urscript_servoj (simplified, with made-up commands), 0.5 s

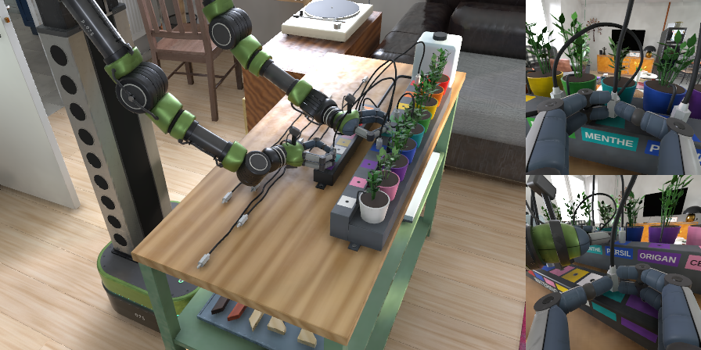R joints -12 20 38 104 -61 -34, 661 41 856, 87 50 -6, 50 -87 4, 4, tips 0 -9 126, 12 12 131, -12 12 132. L joints -4 23 40 131 -36 -49, 774 158 895, 99 17 -1, 17 -98 -4, 4, tips 0 10 126, 12 -11 131, -12 -11 132. Torso joints 678. Base. Camera 1046 -1000 1627, -41 68 -61, 88 47 -6
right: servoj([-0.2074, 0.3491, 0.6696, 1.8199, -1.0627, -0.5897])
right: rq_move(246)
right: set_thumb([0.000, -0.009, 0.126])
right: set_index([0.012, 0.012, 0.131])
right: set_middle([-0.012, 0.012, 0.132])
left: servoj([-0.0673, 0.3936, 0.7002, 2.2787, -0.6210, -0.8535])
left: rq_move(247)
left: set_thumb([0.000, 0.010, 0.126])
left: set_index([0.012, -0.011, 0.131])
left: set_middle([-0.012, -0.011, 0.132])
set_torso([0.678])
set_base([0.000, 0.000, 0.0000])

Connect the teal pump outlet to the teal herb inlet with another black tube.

right: servoj([-0.2057, 0.3687, 0.5988, 1.8375, -1.0722, -0.6184])
right: rq_move(255)
right: set_thumb([0.000, 0.008, 0.113])
right: set_index([0.012, -0.006, 0.120])
right: set_middle([-0.012, -0.006, 0.119])
left: servoj([-0.0672, 0.4089, 0.6384, 2.3091, -0.6358, -0.8850])
left: rq_move(255)
left: set_thumb([0.000, -0.007, 0.113])
left: set_index([0.012, 0.008, 0.119])
left: set_middle([-0.012, 0.006, 0.120])
set_torso([0.676])
